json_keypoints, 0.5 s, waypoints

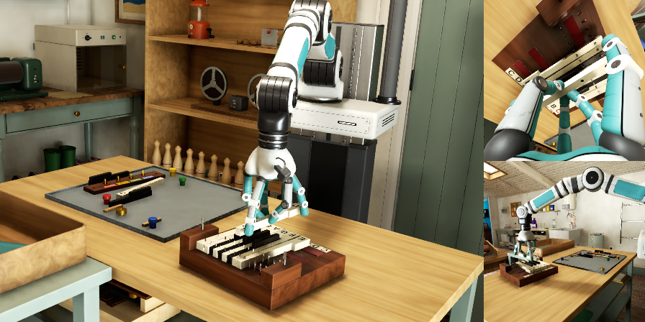R 756 160 925, 2 0 -100, -26 -97 0, 8, tips 0 -13 145, 89 -29 145, 6 10 146, -6 10 146, -89 -29 145. Base. Camera 1815 628 1358, -86 -43 -26, -46 89 5
{"arm": {"points": [753.6, 159.9, 1045.4, 759.2, 173.4, 925.5, 752.1, 146.4, 925.3], "thumb": [0.0, -12.8, 145.4], "index": [88.7, -28.7, 145.1], "middle": [6.2, 9.6, 145.7], "ring": [-6.5, 9.6, 145.6], "little": [-89.2, -29.2, 144.9]}, "base": [0.0, 0.0, 0.000]}

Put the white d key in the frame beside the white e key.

{"arm": {"points": [780.7, 205.4, 1017.0, 787.8, 220.8, 897.3, 779.3, 191.6, 896.9], "thumb": [0.0, 14.3, 124.7], "index": [88.9, -28.6, 144.9], "middle": [-4.9, -12.3, 128.7], "ring": [3.5, -12.4, 129.6], "little": [-89.9, -29.3, 145.0]}, "base": [-0.1, -0.2, 0.000]}
